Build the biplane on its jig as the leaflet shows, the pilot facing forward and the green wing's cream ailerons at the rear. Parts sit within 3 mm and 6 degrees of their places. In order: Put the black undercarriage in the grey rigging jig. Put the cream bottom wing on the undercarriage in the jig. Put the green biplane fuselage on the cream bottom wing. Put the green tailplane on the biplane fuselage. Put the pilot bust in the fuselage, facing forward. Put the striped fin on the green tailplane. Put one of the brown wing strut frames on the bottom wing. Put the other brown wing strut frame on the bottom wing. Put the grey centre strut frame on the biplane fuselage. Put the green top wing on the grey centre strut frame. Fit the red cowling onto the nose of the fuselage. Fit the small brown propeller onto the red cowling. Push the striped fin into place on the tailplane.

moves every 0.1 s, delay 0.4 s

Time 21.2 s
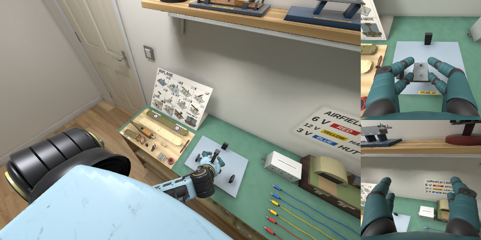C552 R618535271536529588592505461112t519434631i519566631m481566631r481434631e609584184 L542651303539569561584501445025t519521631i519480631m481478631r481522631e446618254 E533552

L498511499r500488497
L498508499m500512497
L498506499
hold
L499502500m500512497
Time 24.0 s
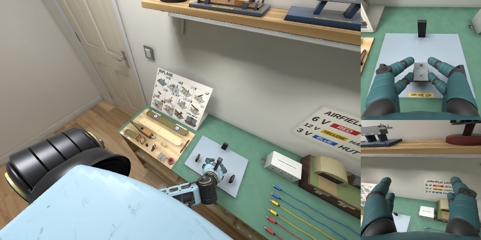C552 R618535271536529588592505461112t519434631i519566631m481566631r481434631e609584184 L545662302539569560583501445025t519521631i519480631m481479631r481522631e448618254 E533552

L499504499m500514494
L499504500r500484494
L499503500
L498503500
L498503500m500515495
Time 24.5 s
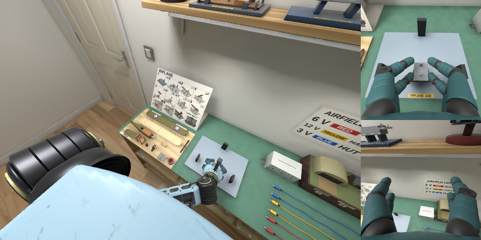C552 R618535271536529588592505461112t519434631i519566631m481566631r481434631e609584184 L545663301539569560583501445025t519521631i519480631m481479631r481522631e448618254 E533552

hold
Lr500484495
hold
Lm500516496
Lr500483495
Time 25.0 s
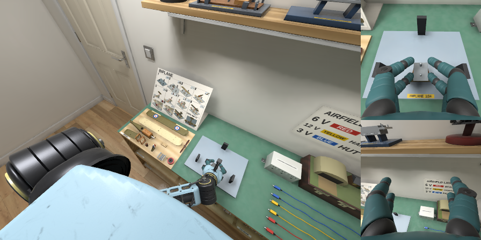C552 R617535271536529588592505461112t519434631i519566631m481566631r481434631e609584184 L545665302540569560583501445025t519521631i519480631m481478630r481521631e448618254 E533552

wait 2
Lt500508500i500492500m500507497r500491496
Lm500506497r500493496
Li500493500m500504497r500494497
Lm500503498r500495498
Lm500502499r500496498
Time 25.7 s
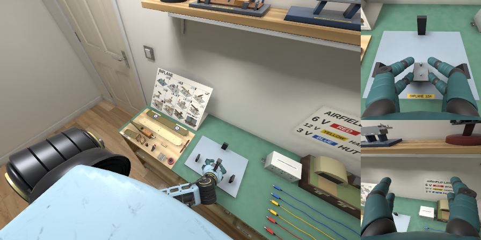C552 R617535271536529588592505461112t519434631i519566631m481566631r481434631e609584184 L545665302540569560583501445025t519521631i519479631m481479631r481522631e448618254 E533552

Lm500501499r500497499
Lm500500499r500498499
Lm500499500r500499500
L499498500m500498501r500501500
L499494500m500497501r500501500e498501503
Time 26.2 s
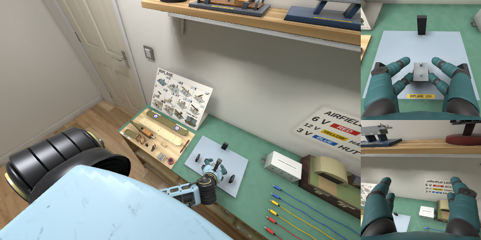C552 R617535271536529588592505461112t519434631i519566631m481566631r481434631e609584184 L545665302540569560583501445041t519529631i519471631m481478630r481523630e448618254 E533552

L499489500m500496501r500502500
L499485500m500496501r500504501
L499483500r500504501
L499484499
L499488499501500499500
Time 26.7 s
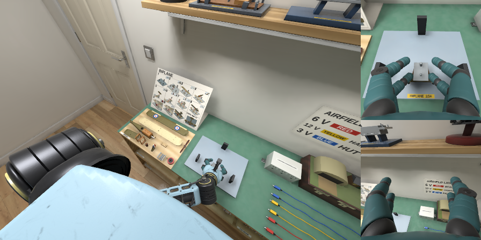C552 R617535271536529588592505461112t519434631i519566631m481566631r481434631e609584184 L545664302539569560583501445041t519529631i519471631m481475630r481524630e448619255 E533552

Lm500499500
L499497500
hold
hold
hold
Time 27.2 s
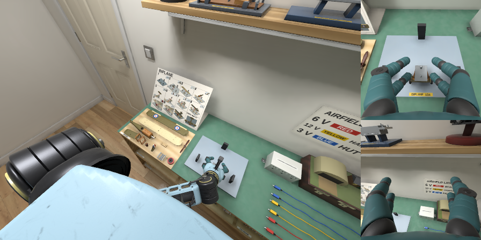C552 R618535271536529588592505461112t519434631i519566631m481566631r481434631e609584184 L545658301540569560583501445041t519529631i519471631m481472631r481528631e448618254 E533552

hold
L495494503500503500500t500495500i500505500m500505500r500496500
L491490507500506500500
L485491513501510499500t500495500i500505500m500505500r500496500
L479495518502513498500t500495500i500505500m500505500r500496500
L470500527502514498500i500504500m500504500r500496500e456493533
L463503535503512497500t500497499i500504499m500504499e451488537
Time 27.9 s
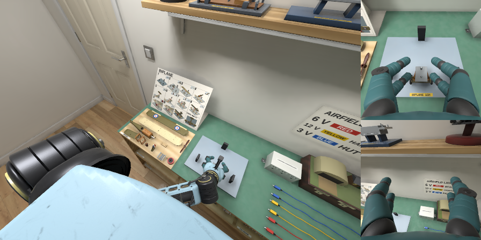C552 R617535271536529588592505461112t519434631i519566631m481566631r481434631e609584184 L544656302542569559582501442035t519525631i519474631m481474631r481526631e446618255 E533552

L458505541504504496500t500492497i500513496m500513496r500488496e456486527
L456506543504494496500t500498499i500504499m500503499r500497499e466487511
L458506540504486496500t500495499i500508498m500508498r500492498e481492495
L462505535504481497500t500504502i500494502m500495502r500504502e493497485
L468506530504478498500i500494502e504501479
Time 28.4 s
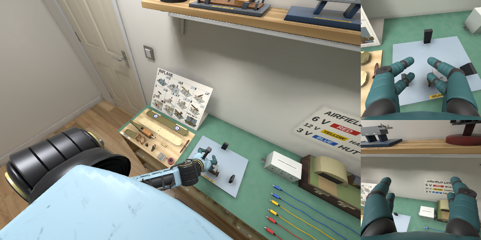C552 R618535271536529589592505461112t519434631i519566631m481566631r481434631e609584184 L532656314553565554571500430020t519518630i519482630m481482630r481519630e428615267 E533552

L473506525504477499500m500494502e513504477
L478507520503477499500r500503501e519506477
L481508517502477499500
L484508514502477499500
L486509512502477500500
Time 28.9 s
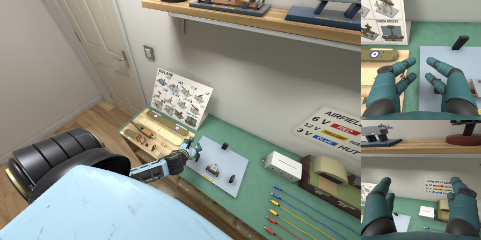C552 R618535271536529588592505461112t519434631i519566631m481566631r481434631e610584184 L517658330541560569586500450022t519519631i519481631m481482631r481518631e425613262 E533552

L489509510502478500500
L491511508502480500500
L493511506501483500500
L495511504501486500500
L497511501500490500500
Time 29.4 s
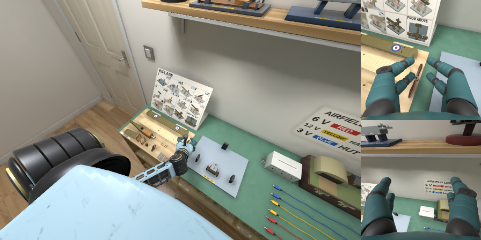C552 R618535271536529588592505461112t519434631i519566631m481566631r481434631e610584184 L509662337517557580598500480024t519520631i519480631m481480631r481520631e436616254 E533552

L498511500501493500500
L498510500
L498509500500498500500e503501504
L499507500e500501505
L499505500
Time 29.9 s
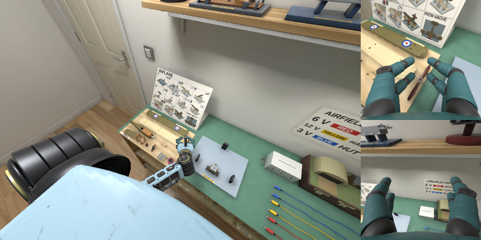C552 R618535271536529588592505461112t519434631i519566631m481566631r481434631e609584184 L507667339501556583600500499024t519520631i519480631m481480631r481520631e445618253 E533552

L499503499
hold
hold
hold
hold
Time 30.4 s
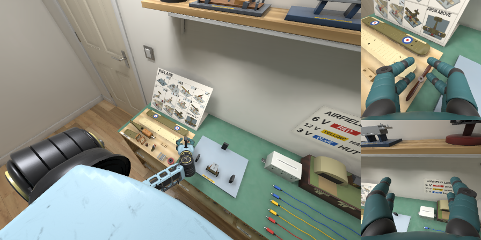C552 R618535271536529588592505461112t519434631i519566631m481566631r481434631e609584184 L507670339499556583600500501024t519520631i519480631m481480631r481520631e445618254 E533552

L499505499
L498509499
L498511498e505500497
L498510499e507500494
Le507499493
L499503499
